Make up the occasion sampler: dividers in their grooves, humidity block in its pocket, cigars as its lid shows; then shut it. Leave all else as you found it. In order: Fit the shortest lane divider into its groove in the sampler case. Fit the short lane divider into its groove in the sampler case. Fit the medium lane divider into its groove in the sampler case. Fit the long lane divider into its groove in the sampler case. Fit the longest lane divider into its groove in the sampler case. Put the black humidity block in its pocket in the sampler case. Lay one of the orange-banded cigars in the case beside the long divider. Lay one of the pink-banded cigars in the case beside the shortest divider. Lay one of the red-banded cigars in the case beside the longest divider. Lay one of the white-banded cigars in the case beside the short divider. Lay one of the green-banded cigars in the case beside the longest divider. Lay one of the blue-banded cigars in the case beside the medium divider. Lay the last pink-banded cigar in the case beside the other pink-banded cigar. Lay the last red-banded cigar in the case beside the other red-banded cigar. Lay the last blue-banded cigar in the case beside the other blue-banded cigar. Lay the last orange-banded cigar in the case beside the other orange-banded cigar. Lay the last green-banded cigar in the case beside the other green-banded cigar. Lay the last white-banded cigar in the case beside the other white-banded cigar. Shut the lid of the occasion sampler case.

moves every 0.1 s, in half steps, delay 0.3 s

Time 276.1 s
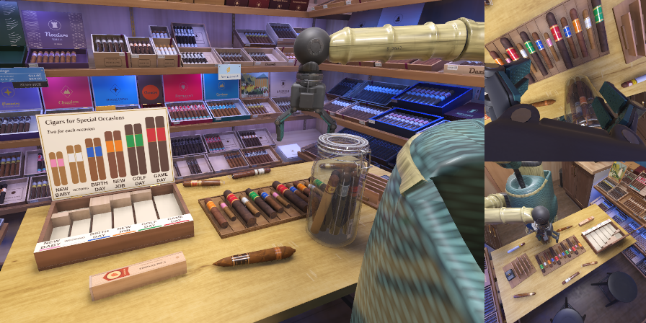C521 R540562438500600500597500476112e660502427

hold
R500498500
R500490500e500490500
R500480500e500478500
R499470498e500468500
R499462498e500462500
R500454500e500458500
R500446500e499454498
R500448500e499454498
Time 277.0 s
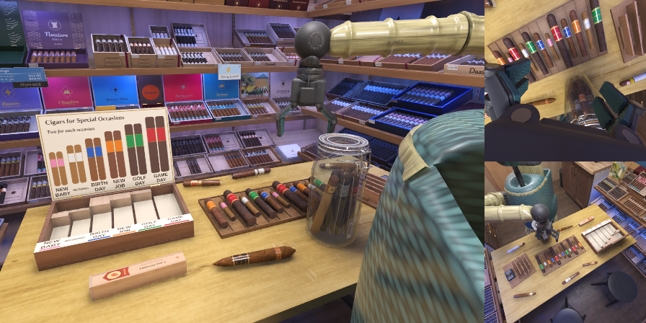C521 R540557438500600500597500476112e660496427

R500456500e500456500
R498456501e500456500
R498456501e500456500
R499456498e500456500
R499456498e500456500
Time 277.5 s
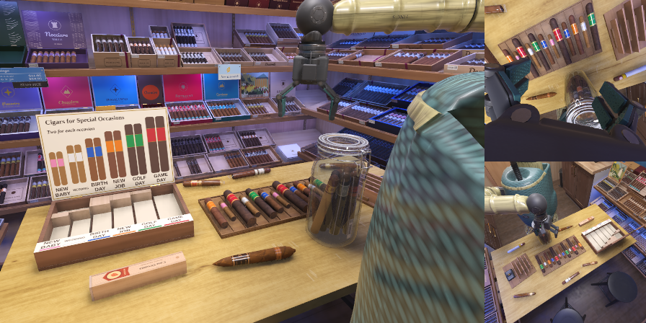C521 R540543438500600500597500476112e660484426

R500458500e500458500
R500458500e500458500
R500460500e500458500
R500458500e500458500
R500458500e500458500
